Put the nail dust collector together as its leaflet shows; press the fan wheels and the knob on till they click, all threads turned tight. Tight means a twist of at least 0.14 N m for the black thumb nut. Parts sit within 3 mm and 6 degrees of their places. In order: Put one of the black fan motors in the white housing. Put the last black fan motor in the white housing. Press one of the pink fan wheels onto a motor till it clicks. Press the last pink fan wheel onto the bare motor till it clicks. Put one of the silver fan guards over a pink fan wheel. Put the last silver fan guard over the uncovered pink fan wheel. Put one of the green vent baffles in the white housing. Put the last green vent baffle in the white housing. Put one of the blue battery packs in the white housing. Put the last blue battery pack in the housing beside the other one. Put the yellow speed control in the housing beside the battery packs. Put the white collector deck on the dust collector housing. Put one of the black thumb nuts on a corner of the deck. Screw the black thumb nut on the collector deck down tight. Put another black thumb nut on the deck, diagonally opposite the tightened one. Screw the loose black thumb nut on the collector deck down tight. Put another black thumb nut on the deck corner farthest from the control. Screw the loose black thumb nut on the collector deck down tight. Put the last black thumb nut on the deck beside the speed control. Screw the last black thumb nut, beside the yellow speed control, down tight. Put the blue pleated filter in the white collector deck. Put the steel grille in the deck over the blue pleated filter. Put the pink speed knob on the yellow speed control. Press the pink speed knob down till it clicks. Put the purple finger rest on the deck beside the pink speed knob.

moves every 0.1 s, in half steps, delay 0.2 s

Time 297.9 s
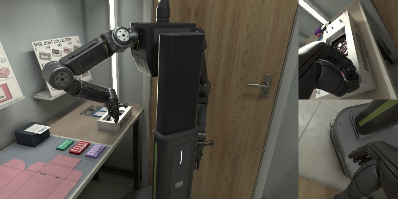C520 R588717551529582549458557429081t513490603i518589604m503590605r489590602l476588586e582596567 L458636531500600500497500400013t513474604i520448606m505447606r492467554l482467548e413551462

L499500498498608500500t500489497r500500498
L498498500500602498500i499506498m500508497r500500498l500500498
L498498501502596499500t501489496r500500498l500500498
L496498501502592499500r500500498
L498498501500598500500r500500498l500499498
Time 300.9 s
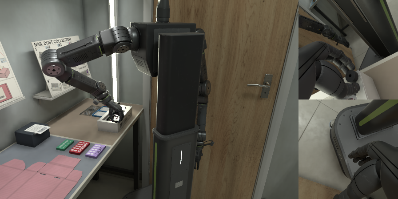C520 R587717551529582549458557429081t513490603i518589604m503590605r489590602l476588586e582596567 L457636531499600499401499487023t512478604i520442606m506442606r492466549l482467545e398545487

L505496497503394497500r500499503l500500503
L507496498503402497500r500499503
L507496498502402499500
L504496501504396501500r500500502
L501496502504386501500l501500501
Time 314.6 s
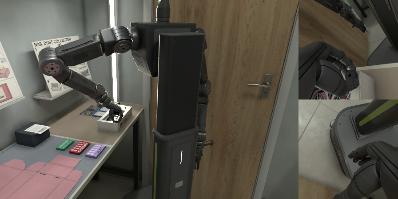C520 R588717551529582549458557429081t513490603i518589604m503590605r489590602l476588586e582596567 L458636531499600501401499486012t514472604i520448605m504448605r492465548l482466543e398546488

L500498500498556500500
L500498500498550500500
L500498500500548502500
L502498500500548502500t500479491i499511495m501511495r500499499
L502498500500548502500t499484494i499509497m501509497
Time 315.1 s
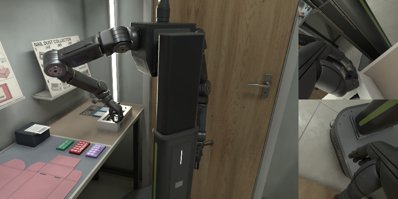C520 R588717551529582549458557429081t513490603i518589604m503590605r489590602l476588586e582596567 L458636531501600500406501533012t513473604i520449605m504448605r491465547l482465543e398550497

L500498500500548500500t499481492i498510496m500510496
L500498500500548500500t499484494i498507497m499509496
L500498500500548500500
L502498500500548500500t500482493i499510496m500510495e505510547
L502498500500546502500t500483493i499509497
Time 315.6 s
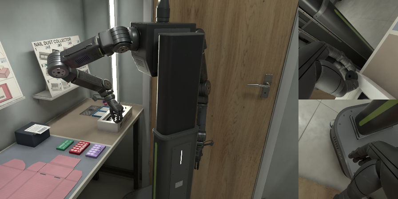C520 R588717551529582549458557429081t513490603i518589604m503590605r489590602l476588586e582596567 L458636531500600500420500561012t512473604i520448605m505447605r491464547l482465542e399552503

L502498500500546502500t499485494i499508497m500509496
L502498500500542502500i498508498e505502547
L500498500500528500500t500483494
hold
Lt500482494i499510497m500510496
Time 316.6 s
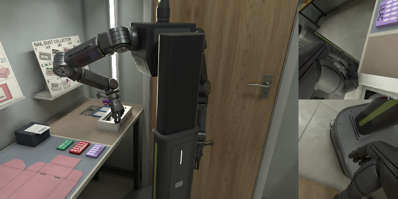C520 R588717551529582549458557429081t513490603i518589604m503590605r489590602l476588586e582596567 L458636532500600500450500586012t512472604i520449605m505447605r491464547l482465542e400554514

L500498498500494500500t500501500i500499500m500499500
L500500498500492500500t500502500i500498500m500498500
L500500498500464500500t500502500i500498500m500498500
L502500499500426500500t500503500i500497500m500497500
L500498498500396500500
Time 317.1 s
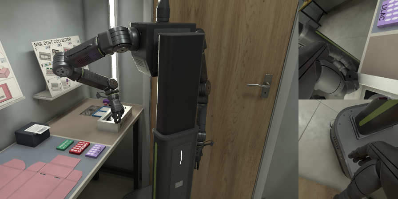C520 R588717551529582549458557429081t513490603i518589604m503590605r489590602l476588586e582596567 L458636532500600500446500584017t513475604i520446605m505445606r491464547l482465542e400553512

L499498498500380500500i500497500r500501502l500500501
L499498498500376500500t500501500r500501503l500501504
L500500498502376500500t500501500r500503504
L500500498502376500500r500501505l501501505
L500498498502376500500
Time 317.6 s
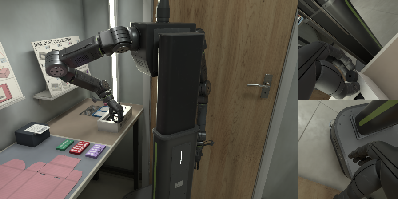C520 R587717551529582549458557429081t513490603i518589604m503590605r489590602l476588586e582596567 L458636531500600499403500525023t512478604i520442605m505442606r491465549l482466545e398548493

L503498497502384499500r500500503l501501503
L502496499502394499500m500503499
L502496500503408497500m500506498r500500502l500500501
L500496502503438497500m499508497
L500498502502466499500m498509497
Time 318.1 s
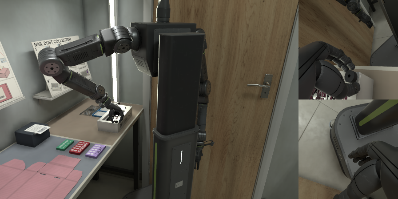C520 R588717551529582549458557429081t513490603i518589604m503590605r489590602l476588586e582596567 L458636531499600499416498445027t512478604i520442605m507436607r492466554l482467549e401544478

Lm498509497
Lm500501500
Lm500498501
hold
hold
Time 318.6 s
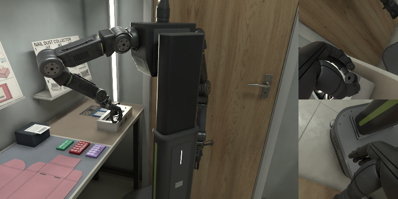C520 R587717551529582549458557429081t513490603i518589604m503590605r489590602l476588586e582596567 L458636531500600500430500429022t512478604i520442605m505445604r492466555l482467550e402544475

hold
L496498501500502500500t500498500i499503500m500502500
L493498502500506500500t500496500i499505500m500504500
L493500502500506500500i500505500m500504500
L498500501500508500500t500496500i500505500m500505500
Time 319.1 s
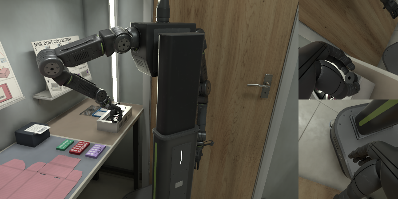C520 R587717551529582549458557429081t513490603i518589604m503590605r489590602l476588586e582596567 L457636531500600500429500430020t513477604i520444605m505445605r492466555l482467550e402543475

L500500500500508500500i500505500m501500500
L500500500500508500500t500496499i499503499m500502499
L500500500500506500500t501486495i499507497m500506497r500500498l500500499
L500500500500508500500t502479491i498510495m499511495l500500498
L500500500500520500500t501484494i499509497m499508497r500500497l501500498
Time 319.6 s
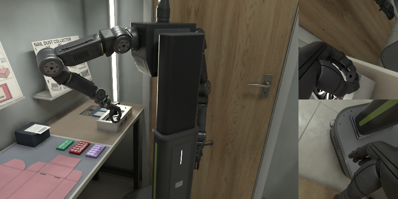C520 R588717551529582549458557429081t513490603i518589604m503590605r489590602l476588586e582596567 L457636531500600500425500434014t513474604i520448605m505447605r492466555l482467550e401543476

L502498500500532500500t501484495i498509497m500509497l501500498
L502498500500542500500t501484495i498510497r500500498l501500498
L502498500500546500500t500483494r500500498l500500498
L500500498500546500500
L500500498500548500500m499509496r500500498l500500498
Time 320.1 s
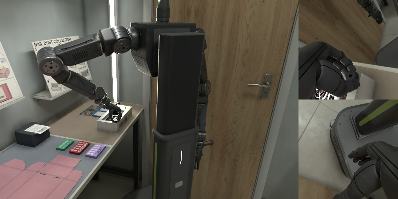C520 R588717551529582549458557429081t513490603i518589604m503590605r489590602l476588586e582596567 L457636531500600500413500451013t515473604i520448605m505448605r492466551l483467546e400543481

L500498498500548500500t498484494m499508496r500500498
L502498500500548500500t498482493i499511496m499509496r500499498l500499498
L500498500500546500500t497484494i499510497m500508497r500499498
L500498500500546500500
L500498500500546500500t497483494r500499499l500499499
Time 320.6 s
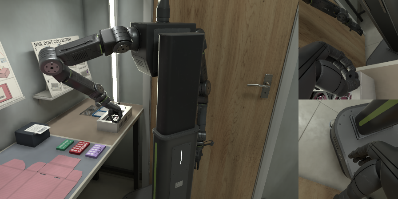C520 R587717551529582549458557429081t513490603i518589604m503590605r489590602l476588586e582596567 L457636531500600500401500483012t515473604i520448605m504448605r492466548l482466544e398544486

L502500500500546500500t497481493i498512496m500510496
L502500500500538500500t497478491i498513495m500511495
L500500500500528500500t497477490r500499499
L500498500500520500500
L500498500500516500500t496477490
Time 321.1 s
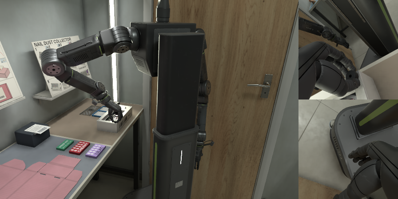C520 R588717551529582549458557429081t513490603i518589604m503590605r489590602l476588586e582596567 L457636531500600501401500512011t515473604i520448605m505449605r492465547l482465543e398547491

L500498500500516502500
L500500500500516502500
L500500500500516500500
L500500500500516500500
L500498500500516500500
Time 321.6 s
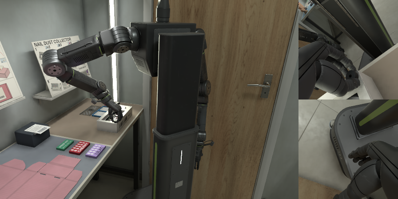C520 R588717551529582549458557429081t513490603i518589604m503590605r489590602l476588586e582596567 L457636531500600500403500523011t515472604i520448605m505448605r492464547l482465543e398548494

L500498500500516500500t494478490
L502500500500516500500
L502500500500516500500
L500500500500498500500
L500498500500492500500
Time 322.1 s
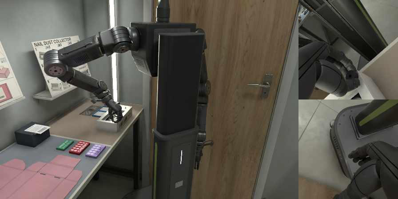C520 R587717551529582549458557429081t513490603i518589604m503590605r489590602l476588586e582596567 L457636531501600500406500534011t515472604i520448605m505449605r492464547l482465543e398549496

hold
hold
Lt493478490
hold
hold
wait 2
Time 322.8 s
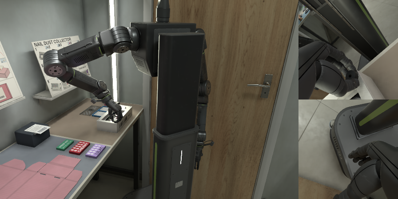C520 R588717551529582549458557429081t513490603i518589604m503590605r489590602l476588586e582596567 L457636531501600500405501530013t515473604i520447605m505447605r492464547l482465543e398549495

Lt495486494i499509497m500508496
Lt499497499i500502499m500502499
Lt500501500i500499500m500499500
Lt500501500i500499500m500498500
Lt499502500i500498500m500498500
Lt499502500i500498500m500498500
Lt498507500i499493500m500494500r500500501l500500501
L502500499t498509500i500492500m500492500r500503503l501502502
Li500494500r500502505l500502504
Lm501497500r500501503l500501503
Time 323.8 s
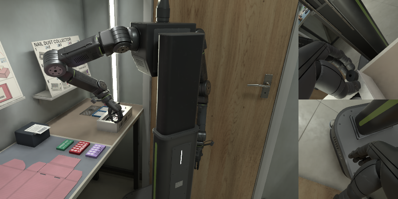C520 R587717551529582549458557429081t513490603i518589604m503590605r489590602l476588586e582596567 L457636532501600500405500530027t514480604i520440606m505441605r492465548l482466544e398549495

Lr500500502l500500502
Lr500499503l500499503
Lt500500501
Lr500500503l500500501
Lr500501502l501501502
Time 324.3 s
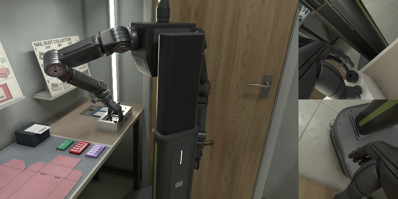C520 R587717551529582549458557429081t513490603i518589604m503590605r489590602l476588586e582596567 L457636531501600500405500530034t513484604i520437606m506437605r492466553l482466549e398549495

hold
Ll500500501
hold
Lt500498500i500502500m500501500
L500500498500498500500i500501500
L500500498500496502500t500490498i499505499m500504499r500500499l501500499
L500500498500494502500t500496500i500504500m500503500r499500500l501500500
L502498500500492502500t500493498i500504499m500503499
L502498500500466500500t500502500i500499500m500500501r500500501
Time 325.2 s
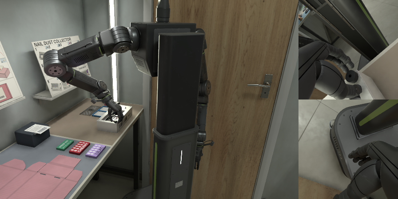C520 R587717551529582549458557429081t513490603i518589604m503590605r489590602l476588586e582596567 L457636531500600500404500529026t513479604i520440605m506440605r492467555l482467550e398548495

L502500500500430500500i500499500m500501500
L500500498500400500500i500500501
L501500496500386500500
L501498496502388500500i500501500m500501500
L502496499502396499500
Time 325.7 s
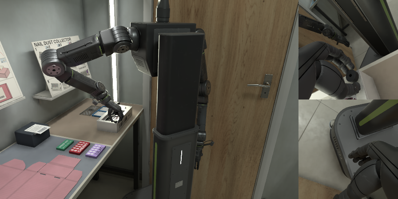C520 R587717551529582549458557429081t513490603i518589604m503590605r489590602l476588586e582596567 L457636532499600499401499489024t513479604i520442605m505442605r492467556l482467550e399545486

L504496499502408499500
L504496499503436497500
L504496499
hold
hold
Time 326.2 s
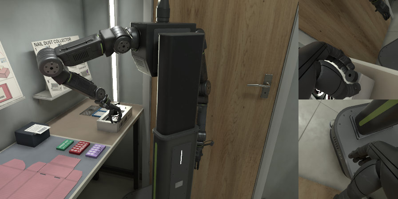C520 R588717551529582549458557429081t513490603i518589604m503590605r489590602l476588586e582596567 L457636531500600499427499431024t513479604i520442605m506442605r492467556l482467550e402543475

hold
hold
L500500500500502500500t500497500i500505500m500504500
L500500500500504502500
L500500500500506502500i500505500m500505500
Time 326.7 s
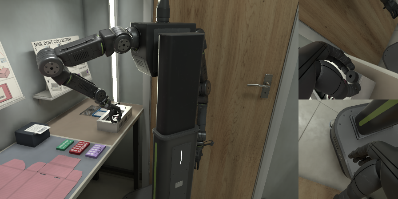C520 R588717551529582549458557429081t513490603i518589604m503590605r489590602l476588586e582596567 L457636531500600500429500429023t513479604i520443605m505443605r492467556l482467550e402543475

L502500500500506500500t500497500i500503500m499500500
L500500500500508500500i500500499m500499500
L500500498500508500500t499497501i500499500m500499500
L500500500500508500500t500501500i500502500
L500500500500508500500t500494498i499506499m500505498r500499499l500500499
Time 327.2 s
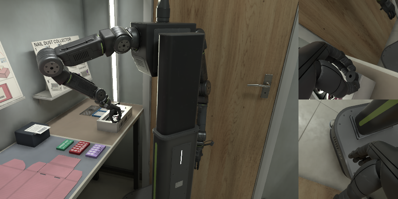C520 R588717551529582549458557429081t513490603i518589604m503590605r489590602l476588586e582596567 L457636531500600500426500433017t513475604i520446605m505445605r492467556l482467550e401543476

L500500500500520500500t501490497i499508498m500507498r500500497l500500498
L500500500500532500500t501490497
L500500500500542500500t501488496i499508497m500506498l500500498
L500500500500544500500t500486495i498509497m499507497r500500498l500500498
L500498500500546500500t500484494i498511496m499508496r500500498
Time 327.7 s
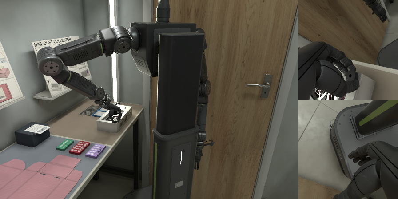C520 R588717551529582549458557429081t513490603i518589604m503590605r489590602l476588586e582596567 L457636531500600500416500446013t514473604i520448605m505447605r492467553l482467548e400543479

L502498499500546500500t499482493i498512496m500509496r500500498l501500498
L502498499500548500500t498480492i498514495m500509496r500500498
L502498499500546500500t498479491m500509496r500500498l500499498
L500498498500538500500t496478491r500500498l500500498
L500498498500528500500r500499498l500500498
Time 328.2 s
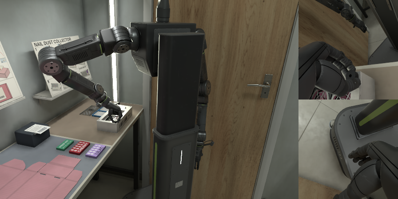C520 R587717551529582549458557429081t513490603i518589604m503590605r489590602l476588586e582596567 L457636531500600500403500476011t518472603i519447605m505449604r492467550l483466545e399544485

L500498498500520500500
L500498498500518500500t494479491l500499499
L500498498500516500500
L500500498500498500500t493479491r499499499
hold
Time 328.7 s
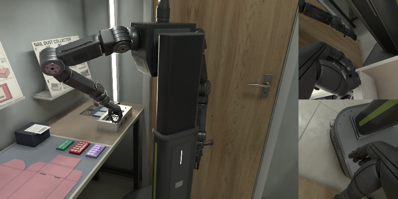C520 R588717551529582549458557429081t513490603i518589604m503590605r489590602l476588586e582596567 L457636531500600500400500492011t518472604i519447605m505449604r492466548l482466543e398545488

Lt492479491l500499500
hold
Lt491479491m500508497r500499499
hold
hold
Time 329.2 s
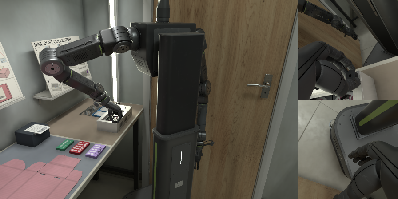C520 R588717551529582549458557429081t513490603i518589604m503590605r489590602l476588586e582596567 L457636531500600501401500488011t517472604i519447605m504449604r491465547l482465543e398545487

hold
Lt491479490
hold
hold
Lt494488496i500508498m500505498
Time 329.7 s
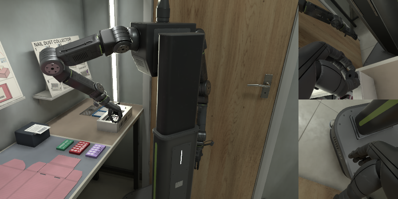C520 R587717551529582549458557429081t513490603i518589604m503590605r489590602l476588586e582596567 L457636531500600501401500488012t515472604i519447605m504448605r491464547l482465543e398545487

Lt503499500i500501500m500501500
Lt507501501i500499500m500499500
Lt506501500i499499500m500498500
Lt504502500i499498500m500497500
Lt502502500i500498500m500497500
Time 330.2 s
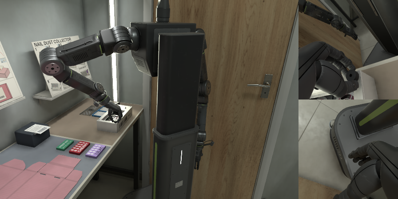C520 R588717551529582549458557429081t513490603i518589604m503590605r489590602l476588586e582596567 L457636532500600501401500488015t513474604i519445606m504447605r491464547l482465543e398545487

Lt500505500i500495499m500494500r500501502l500501501
L502498500t498505500i501497499m501495500r500502505l500502504
Lm501497500r500501504l500501503
Lr500502503l501501505
Lr500500504
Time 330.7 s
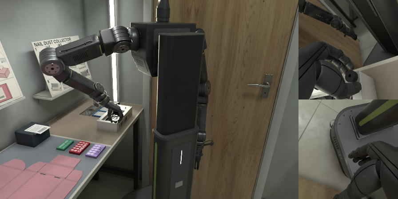C520 R587717551529582549458557429081t513490603i518589604m503590605r489590602l476588586e582596567 L457636531500600501401500488026t514480604i520441605m505441605r492466551l482466546e398545487

Lt499500500l501501502
Lr500499503l500500501
Ll500500501
Lr500500501
hold
L502498500t500501500m500499500
L501480502
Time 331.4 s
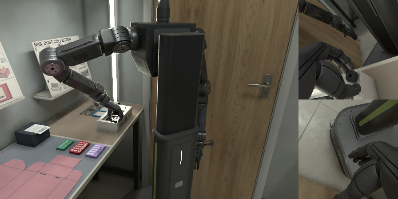C520 R587717551529582549458557429081t513490603i518589604m503590605r489590602l476588586e582596567 L457636531500600501401500488027t513480604i520441605m505441605r492466555l482467550e398545487

L498458508500498500500
L492440531500492500500
L485432560500486500500
L479448592500480500500
L474468613500476500500
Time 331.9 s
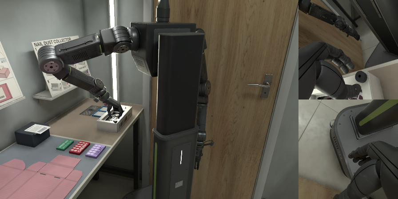C520 R588717551529582549458557429081t513490603i518589604m503590605r489590602l476588586e582596567 L455628536500600501401500485028t513481604i520441605m505440605r492466555l482467550e398541486

L470490627500476500500
L467502632500476500500
L466506634502476500500e499526584
L466508634502474500500
L466510634502474500500
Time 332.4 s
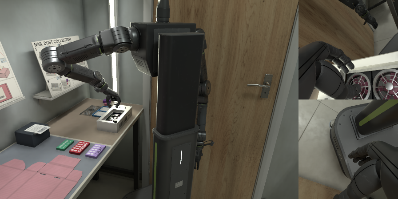C520 R587717551529582549458557429081t513490603i518589604m503590605r489590602l476588586e582596567 L449625561500600500405500469028t513481604i520441605m505440605r492466555l482467550e397546499

L466510634501474502500
L468510634501474502500
L469510632501476502500
L466510634502476500500e526520593
L467510632502476500500
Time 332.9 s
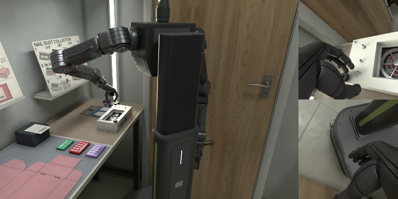C520 R587717551529582549458557429081t513490603i518589604m503590605r489590602l476588586e581596566 L442627589500600499412500452028t513481604i520441605m505440605r492466555l482467550e399552517

L467512632501474502500
L467516632501474502500
L470536620501474502500
L473554607501476502500
L481568574501482502500
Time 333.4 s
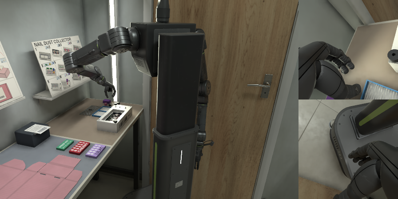C520 R587717551529582549458557429081t513490603i518589604m503590605r489590602l476588586e582596567 L435630617501600499422500437028t513481604i520441605m505440605r492466555l482467550e408557537

L489570543501488502500
L496554517
hold
hold
hold
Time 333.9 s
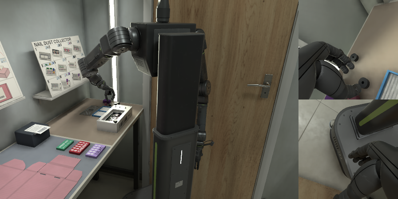C520 R588717551529582549458557429081t513490603i518589604m503590605r489590602l476588586e582596567 L432642627501600499428500431028t513481604i520441605m505440605r492466555l482467550e421564548

hold
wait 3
L501498496
hold
hold
hold
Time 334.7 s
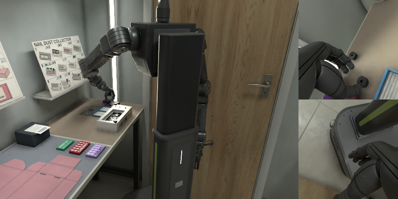C520 R588717551529582549458557429081t513490603i518589604m503590605r489590602l476588586e582596567 L432642627500600500428500431028t513481604i520441605m505440605r492466555l482467550e421564548

L501512496
L499526496
L500538498
L500540498
L500534498
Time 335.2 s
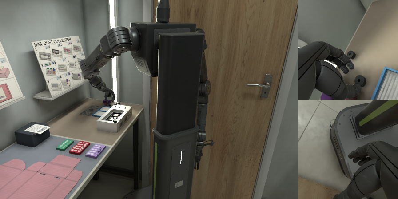C520 R588717551529582549458557429081t513490603i518589604m503590605r489590602l476588586e582596567 L432646626500600500428500431028t513481604i520441605m505440605r492466555l482467550e423566549

L500526498
L500516498
hold
hold
hold
